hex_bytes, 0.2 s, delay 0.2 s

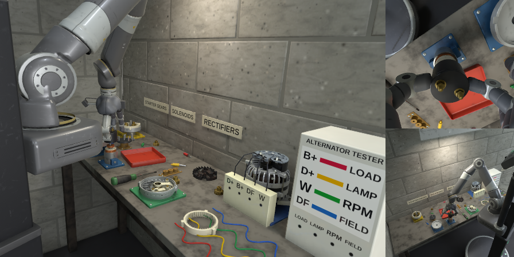R -325 345 1117, -1 99 10, -6 -10 99, 48, tips 0 -37 162, 30 94 176, 0 34 161, -30 94 176. Base. Camera 472, 1 26 97, 100 -5 0

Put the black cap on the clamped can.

8027EB8A181980F804CA0800800800800800800800800800800800800800800800
